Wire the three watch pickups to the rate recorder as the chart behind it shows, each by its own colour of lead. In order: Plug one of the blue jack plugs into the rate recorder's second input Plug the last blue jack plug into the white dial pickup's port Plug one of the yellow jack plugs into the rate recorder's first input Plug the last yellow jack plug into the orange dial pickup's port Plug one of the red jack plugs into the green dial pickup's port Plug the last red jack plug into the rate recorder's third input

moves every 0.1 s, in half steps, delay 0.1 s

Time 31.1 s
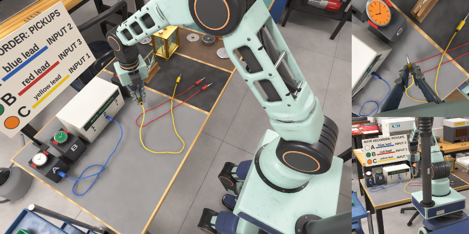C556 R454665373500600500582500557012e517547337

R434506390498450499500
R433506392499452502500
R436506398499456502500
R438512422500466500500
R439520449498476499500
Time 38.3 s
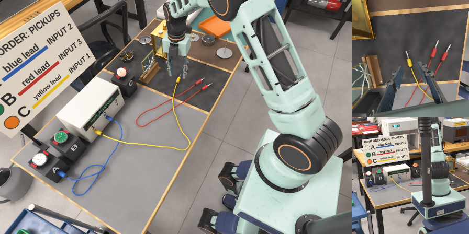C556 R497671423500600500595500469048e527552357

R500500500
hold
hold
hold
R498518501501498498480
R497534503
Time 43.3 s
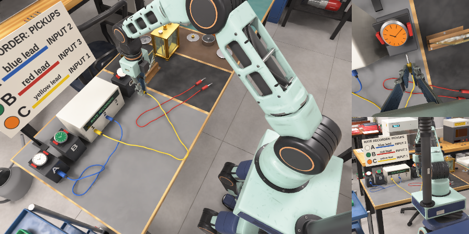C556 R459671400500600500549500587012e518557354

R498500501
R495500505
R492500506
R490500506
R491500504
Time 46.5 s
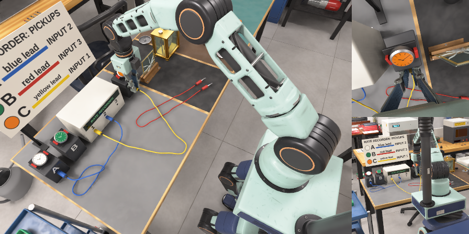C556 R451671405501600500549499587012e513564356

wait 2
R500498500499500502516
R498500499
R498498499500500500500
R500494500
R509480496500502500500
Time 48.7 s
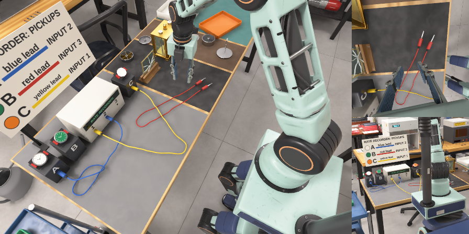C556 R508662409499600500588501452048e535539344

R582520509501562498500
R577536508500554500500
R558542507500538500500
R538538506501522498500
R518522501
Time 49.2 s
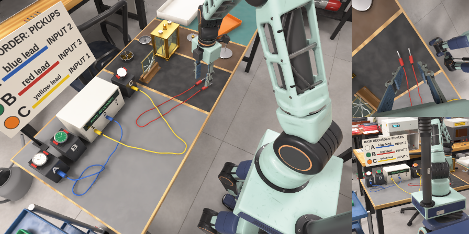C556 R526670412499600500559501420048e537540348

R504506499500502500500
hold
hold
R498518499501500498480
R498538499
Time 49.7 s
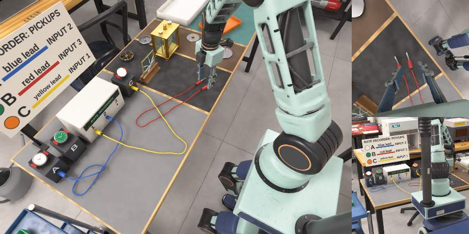C556 R526671412499600500559501419048e536541349

R498542499
R499534502500498500500
R500520500
R500508500500500500500
hold
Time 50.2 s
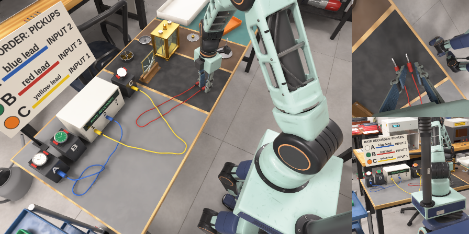C556 R526680412500600500559500419028e534545353

R500500500500500500472
hold
hold
hold
hold
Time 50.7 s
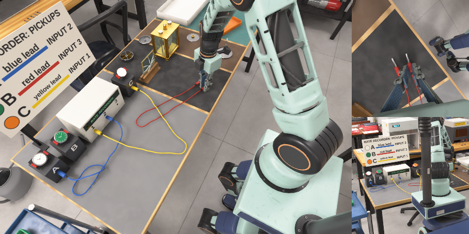C556 R526680412500600500559500419012e534545353

hold
hold
hold
R497480497500498500500
R493456494500496500500
R485430488500486500500
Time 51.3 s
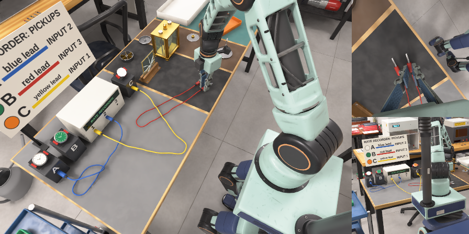C556 R525677411500600500560500420012e535543351

R473420476498476499500
R447438451498466499500
R422466428498460499500
R406488415499454498500
R404500415500450500500
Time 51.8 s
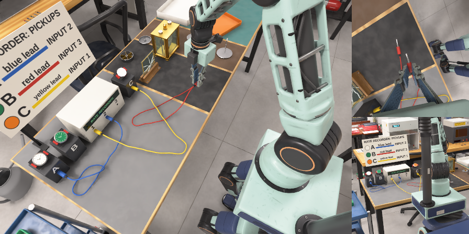C556 R512662399500600501580500440012e536535336

R404506415499448502500
R406504415498446501500
R405506413498444499500
R405506413498442499500
R404506415499442502500
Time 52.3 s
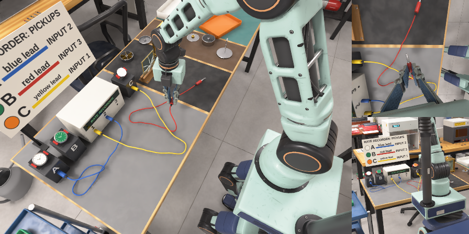C556 R483663372501600501600499493012e530535328

R404504415499442502500
R406504415498442501500
R405506413498442499500
R405508413498444501500
R406506415499448502500
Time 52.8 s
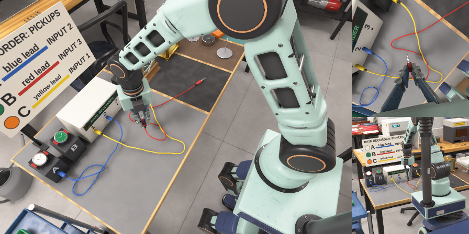C556 R458665349501600500588499547012e520540323

R406504415499450502500
R406506415499450502500
R405508419499454502500
R405510428499460502500
R411516454500468500500
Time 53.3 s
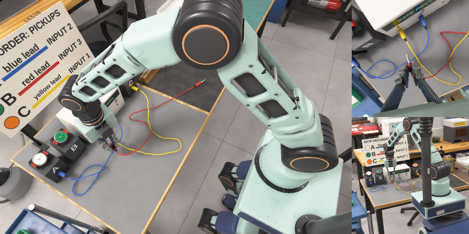C556 R432666327501600501560499580012e506551318

R422522482499476502500
R441520503499486502500
R462516513499492502500
R481508509
R493502504
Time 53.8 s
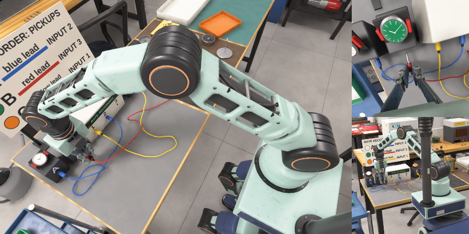C556 R418671326501600500548499587012e496563319

hold
hold
hold
R499500504
R495500505
R492502506
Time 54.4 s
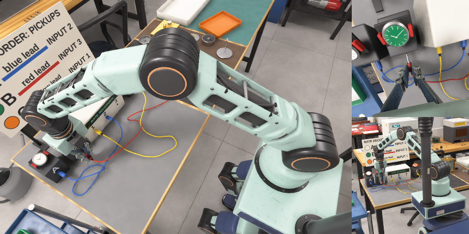C556 R417671326500600500549499587012e496564319

R490500506
R490500506
R488500507
R485502509
R483502510
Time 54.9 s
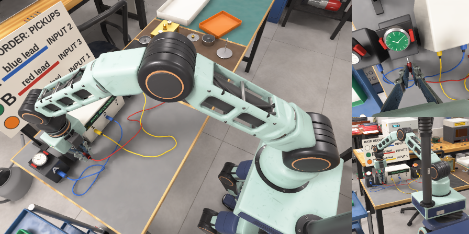C556 R415670328501600500549499587012e494566319

R488504507
R490504508
R487504509
R487504509
R487504509
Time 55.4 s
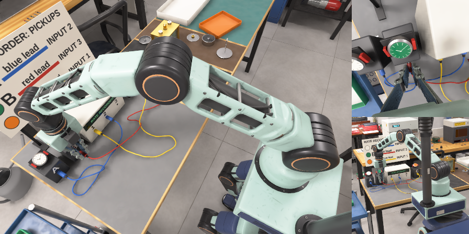C556 R413670329501600500549499587012e493569320

R485504510
R482504512
R478504513
R478504513
R480504511
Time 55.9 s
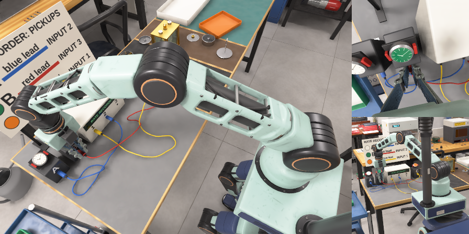C556 R411670330501600500549499587012e491572320

R480504513
R478504513
R475504516
R498504501500500500500
R498504501501500504500
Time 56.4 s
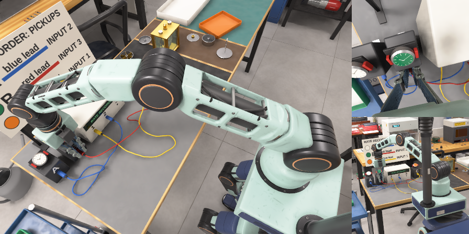C556 R410670330503600499549499587012e490574321

hold
hold
hold
hold
R499502502501500502500
R504502501
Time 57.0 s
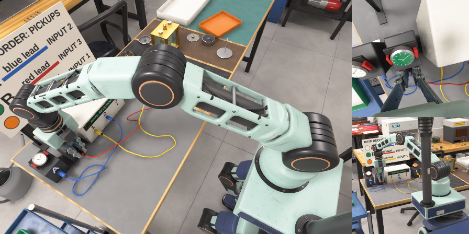C556 R410671330501600500548500587012e491572321

hold
hold
R500500500500502500516
R498500501
hold
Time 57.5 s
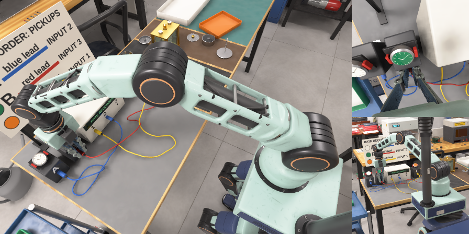C556 R410671331500600500549500587020e492572321

R500494500
R507478496
R518462494502502501500
R540450504500510500500
R562448523500520500500
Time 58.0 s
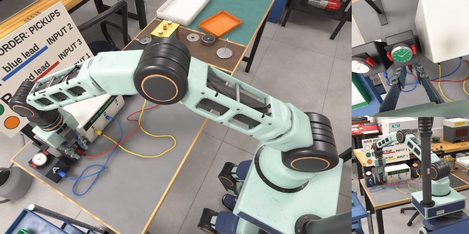C556 R413665330500600500550500586028e496564320

R580464550500532500500
R591484569501538498520
R596496583499542498500
R598498584499546498500
R597498581501550498500
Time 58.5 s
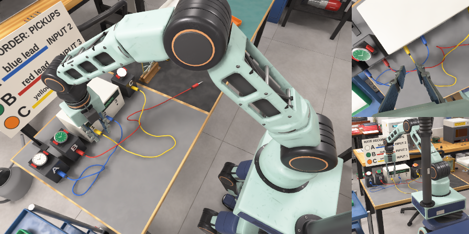C556 R436659347500600500576500565045e512547325

R595500581501552498500
R594500583500552500500
R594500583500554500500
R595500581501556498500
R595500581501556498500
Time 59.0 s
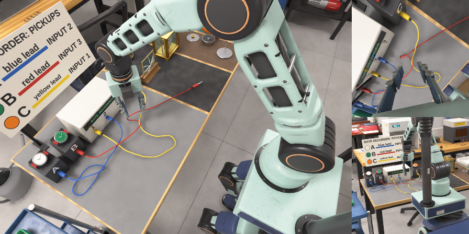C556 R462659369499600500598501520048e523539330

R596500583501556498500
R597498581501554498500
R595500581501552498500
R595500581501552498500
R596500583501550498500
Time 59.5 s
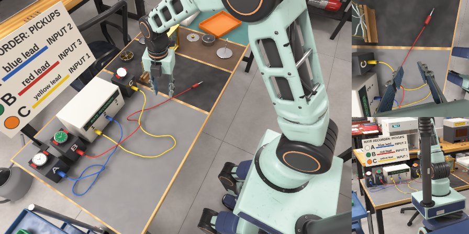C556 R490659394500600500593500464048e530537336

R597500581500548500500
R593506580502544501500
R588516575502540499500
R572534562501532498500
R556548548501524498500
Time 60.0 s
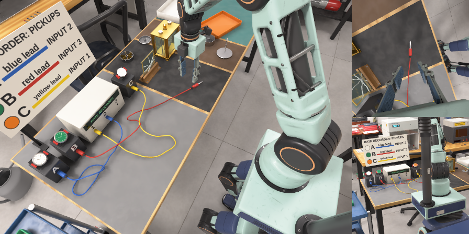C556 R513661413500600500574500432048e534541347

R536550528502516499500
R521540516502510501500
R511522507
hold
R500500500
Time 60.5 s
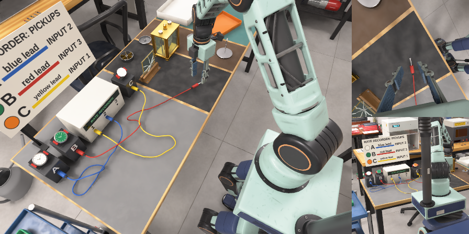C556 R520671419500600499566500425048e533545353

hold
R499502498500500500480
R492510492500506500500
R485518486501510498500
R482526483501512498500
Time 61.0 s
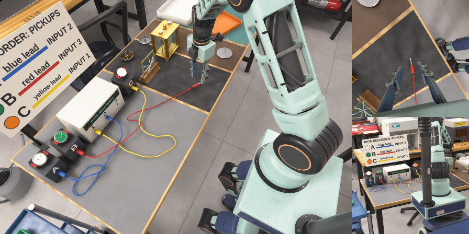C556 R519673418500600500564500423036e531546353

R484528483502512501500
R490528489502508501500
R495526495
R497516497
hold
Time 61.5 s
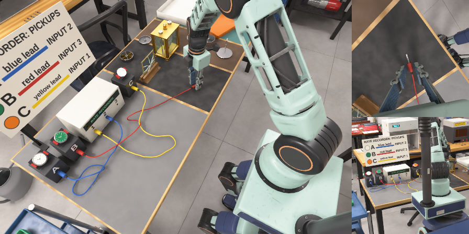C556 R516680415501600500558500419028e528549353

hold
R500500500500500500472
hold
hold
hold
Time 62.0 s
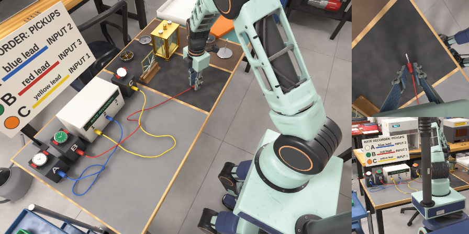C556 R516680415501600501558500419012e528549353

hold
hold
hold
hold
R497478497500498500500
R491454494500490500500
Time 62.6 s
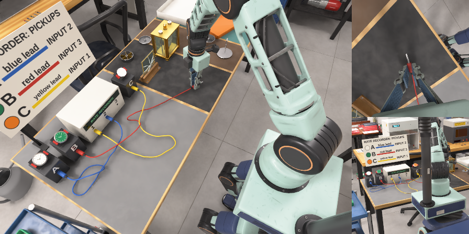C556 R516680415501600500558500419012e528548353

R479434486500474500500
R463428476498456499500
R442446460498442499500
R427474448498434499500
R420496444498432499500
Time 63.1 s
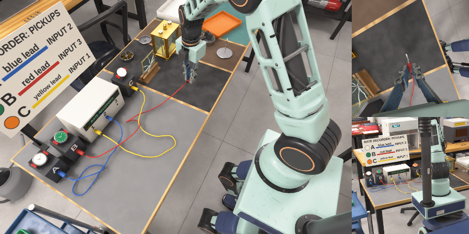C556 R506664407500600501584500446012e531540343

R421502446498432499500
R424504449498430501500
R426506450498430501500
R430506451499432502500
R428504450499432502500
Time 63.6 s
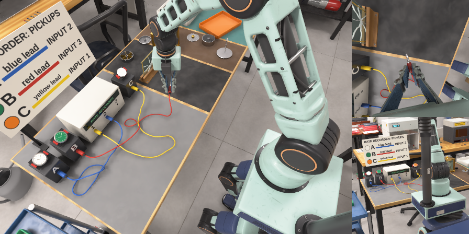C556 R485665393501600500600499509012e528541340

R427504448498432501500
R423504447498432499500
R419506446500434500500
R414510449499434502500
R414516467499440502500
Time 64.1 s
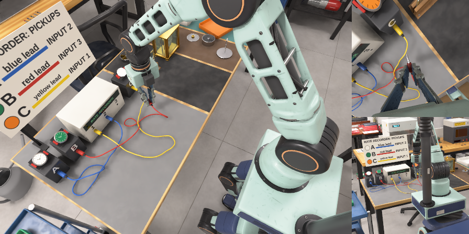C556 R464666378500600500574500567012e520545339

R418520489500454500500
R435522504499470502500
R458518512499486502500
R480510511
hold
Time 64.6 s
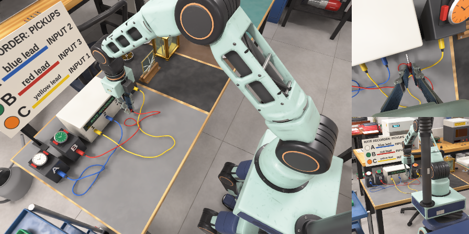C556 R447671377501600499549500587012e511555343

hold
R502498501502500501500
hold
hold
R498500501
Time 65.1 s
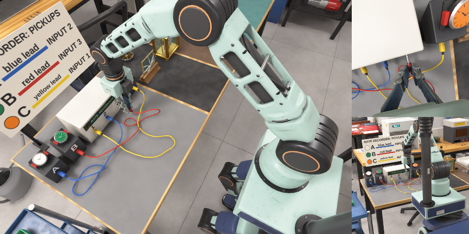C556 R447671377500600500549500587012e512554342

R493498502
R491500504
R491500504
R490500506
R490500506
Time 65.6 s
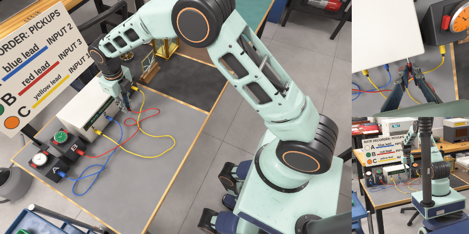C556 R445671378500600500549500587012e510556343

R490502506
R490502508
R490502508
R490502508
R488502507500500500500
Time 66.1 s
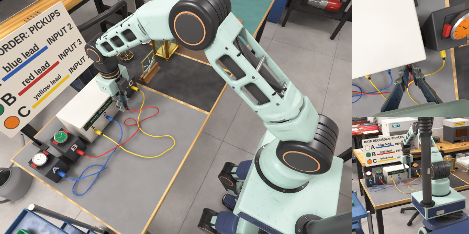C556 R442670380500600500549500587012e509558344

R487502509
R488502507
R485502509
R482502512
R480502513
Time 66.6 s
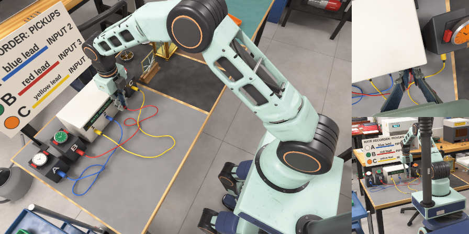C556 R441670380501600499549500587012e508561344

R476502514
R474502514
R476502512
R478502513
R476502512
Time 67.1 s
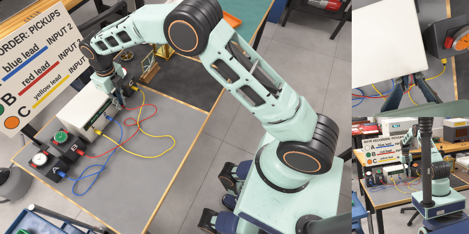C556 R438671382502600499549500587012e506563345

R473502516
R498504501500500500500
R498502501503500505500
hold
hold
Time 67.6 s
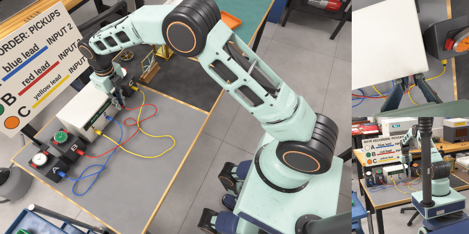C556 R438671382501600499549500587012e506563345

hold
hold
R500500500501500502500
R502500499
hold
R502498499
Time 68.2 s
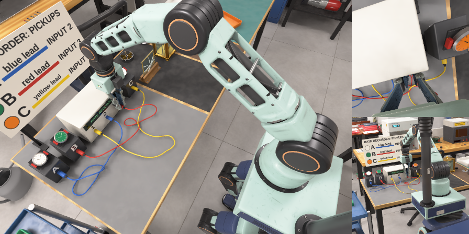C556 R438671382500600500549500587012e507562345

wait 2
R500500500500500500516
R498500501
R498498501
R500494500
R502476499
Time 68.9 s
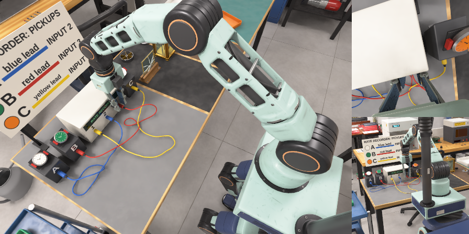C556 R438670382501600500549500587028e507562345

R507456496
R520432487
R537418479500500500540
R548420473500500500540
R553432471498502499540
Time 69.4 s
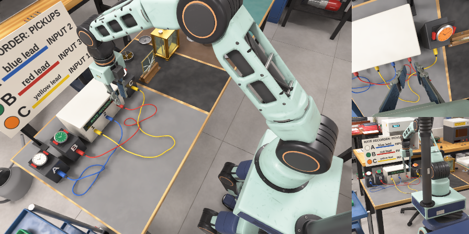C556 R447651377499600500549500587042e516548339

R546448475498502499540
R536464482501500498532
R520482489
hold
hold
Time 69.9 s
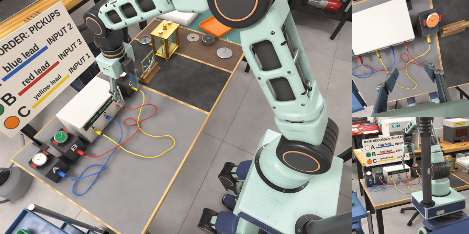C556 R453644373500600501549500587080e524540335

R499502502498500499500
hold
hold
hold
hold
